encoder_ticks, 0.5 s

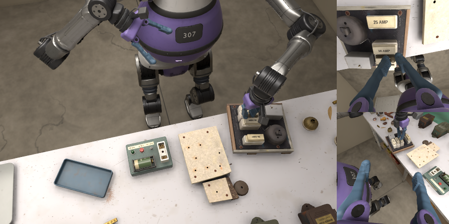R joints 45 56 -9 144 -83 81 34, 337 -160 314, 37 71 -60, 72 -63 -30, 100. L joints 79 21 -73 79 -103 101 57, 557 117 128, 0 0 -100, 3 -100 0, 12. Torso joints 249. Camera 894 -275 957, -44 12 -89, 23 97 1
2566,2682,1942,3685,1109,2971,2438,100,2949,2290,1218,2944,881,3196,2692,12,249

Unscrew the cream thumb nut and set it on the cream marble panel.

2566,2682,1942,3685,1109,2971,2438,100,2974,2163,1189,2820,879,3168,2459,0,249
